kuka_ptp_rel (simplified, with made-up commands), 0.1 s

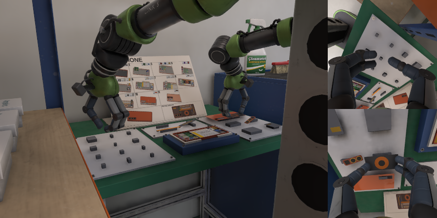R joints -18 -10 88 -37 -92 -69, 368 -197 55, 0 1 -100, 0 100 1, 55, tips 0 -36 145, 12 36 147, -12 36 146. L joints 16 -32 109 -14 -39 -159, 296 300 85, 0 0 -100, 87 49 0, 22, tips 0 20 130, 12 -19 131, -12 -19 131. Torso joints 824. Base. Camera -282 428 271, 87 -44 -23, -46 -89 -2

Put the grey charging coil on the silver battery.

R: PTP_REL {A1 -2.15, A2 -0.15, A3 0.84, A4 0.49, A5 -1.82, A6 1.29}
R: GRIP(40.3)
L: GRIP(22.4)
